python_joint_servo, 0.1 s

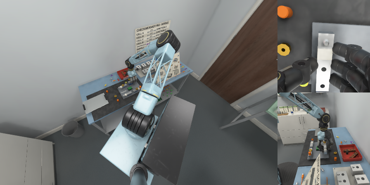R joints 89 64 49 104 -67 48 -154, 449 -517 86, -1 1 -100, -87 49 1, 19, tips 0 -21 175, 30 21 177, 0 21 178, -30 20 177. Torso joints 627. Base. Camera -24 140 968, 28 -50 -82, -87 -49 0
arm.servo_j([1.546, 1.111, 0.858, 1.821, -1.166, 0.835, -2.691])
arm.gripper.move(0.019)
arm.move_thumb(0.000, -0.021, 0.175)
arm.move_index(0.030, 0.021, 0.177)
arm.move_middle(0.000, 0.021, 0.178)
arm.move_ring(-0.030, 0.020, 0.177)
torso.move(0.627)
base.move(0.000, 0.000, 0.000)

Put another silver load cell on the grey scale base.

arm.servo_j([1.540, 1.117, 0.851, 1.818, -1.172, 0.828, -2.686])
arm.gripper.move(0.004)
arm.move_thumb(0.000, -0.006, 0.169)
arm.move_index(0.030, 0.013, 0.175)
arm.move_middle(0.000, 0.012, 0.175)
arm.move_ring(-0.030, 0.013, 0.175)
